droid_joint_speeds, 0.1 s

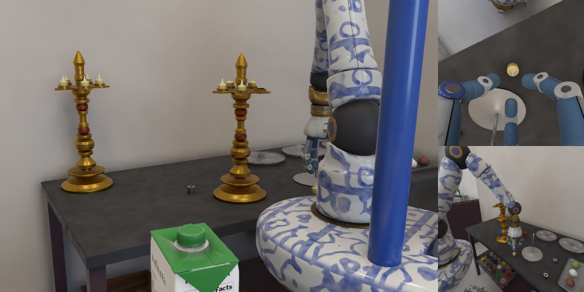R joints 44 24 -10 119 7 38 -74, 298 -313 76, 0 1 -100, 97 26 1, 33, tips 0 -25 147, 21 12 146, -21 13 146. Torso joints 449. Base. Camera -281 827 443, 62 -75 -24, -77 -64 0

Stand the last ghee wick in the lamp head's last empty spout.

[0.02, 0.14, 0.04, 0.04, 0.04, -0.18, -0.02, 0.76, 0.000, 0.000, 0.000, 0.000, 0.000, 0.000, 0.000, 0.000, 0.000, 0.000, 0.000, 0.000, 0.00]
